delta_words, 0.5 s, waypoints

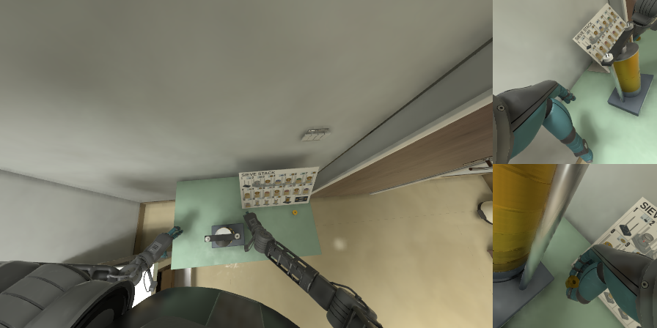R 16 994 32, -1 100 0, -42 0 91, 22, tips 15 29 124, 23 67 125, 5 66 125, -10 40 59. L -333 824 -65, 0 100 0, -40 0 -91, 96, tips 15 12 123, 24 -104 125, 6 -106 126, -10 -40 66. Base. Head 14 69. Camera 1847, 0 93 36, 100 0 0

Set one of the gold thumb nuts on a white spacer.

R left 40 up 120 ccw 6 close 15t502518494i499489497m500492497r500501499 L right 1t500500500i500497499m500501500r500500499 B500501500
